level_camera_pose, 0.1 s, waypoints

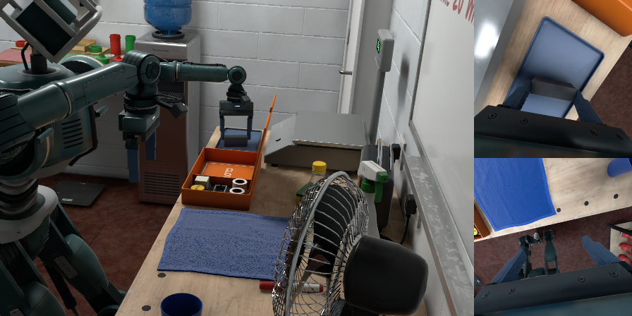R -177 490 1148, 0 100 0, -14 0 -99, 110. L 25 694 1907, 2 99 -17, -99 0 -14, 79. Base. Camera 1612, 2 38 93, 100 -4 0
R456622537500600500486500401110 L506673727502599483401500486079 B500500500

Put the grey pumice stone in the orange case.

L506667727502599483401500486073 B500499500
